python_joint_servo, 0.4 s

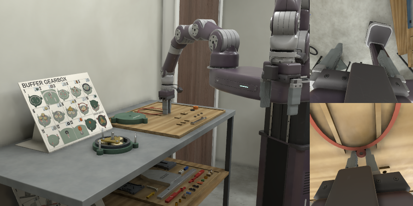R joints 89 72 14 60 0 35 -34, 71 -681 27, 0 1 -100, -82 -58 0, 24. L joints 39 -6 31 127 0 29 -39, 247 340 274, 0 0 -100, 0 -100 0, 94. Torso joints 866. Base. Camera 973 1089 483, -41 -89 -20, -91 42 1
right.servo_j([1.548, 1.257, 0.243, 1.041, -0.001, 0.609, -0.594])
right.gripper.move(0.024)
left.servo_j([0.684, -0.113, 0.537, 2.209, 0.000, 0.508, -0.684])
left.gripper.move(0.094)
torso.move(0.866)
base.move(0.000, 0.000, 0.000)

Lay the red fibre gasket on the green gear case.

right.servo_j([1.547, 1.209, 0.249, 1.076, -0.001, 0.615, -0.594])
right.gripper.move(0.000)
left.servo_j([0.684, -0.112, 0.537, 2.209, 0.000, 0.508, -0.685])
